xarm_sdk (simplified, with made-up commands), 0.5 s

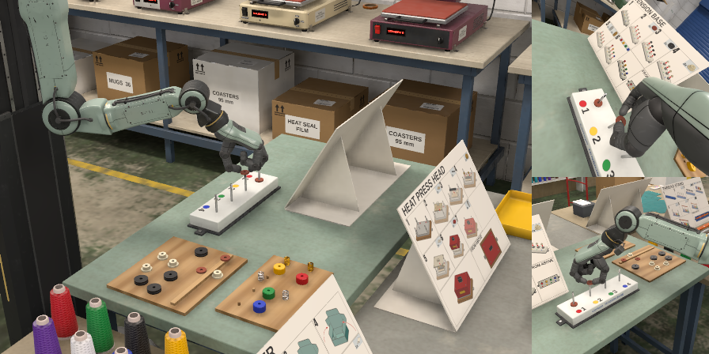R 458 269 88, 0 0 -100, 77 64 0, 7, tips 23 36 129, 24 72 131, 8 53 80, -14 51 71. Base. Camera 1587 -1248 988, -52 74 -43, 82 57 -2
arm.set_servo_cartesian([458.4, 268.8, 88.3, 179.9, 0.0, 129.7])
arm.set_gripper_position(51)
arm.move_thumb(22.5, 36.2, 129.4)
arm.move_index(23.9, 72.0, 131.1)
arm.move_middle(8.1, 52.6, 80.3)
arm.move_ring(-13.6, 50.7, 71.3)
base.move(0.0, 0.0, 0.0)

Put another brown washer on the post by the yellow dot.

arm.set_servo_cartesian([458.8, 269.7, 79.0, 179.9, 0.0, 129.7])
arm.set_gripper_position(0)
arm.move_thumb(23.2, 40.3, 127.7)
arm.move_index(24.9, 68.5, 129.7)
arm.move_middle(8.0, 52.6, 80.2)
arm.move_ring(-13.5, 50.7, 71.2)
base.move(0.1, 0.0, 0.0)
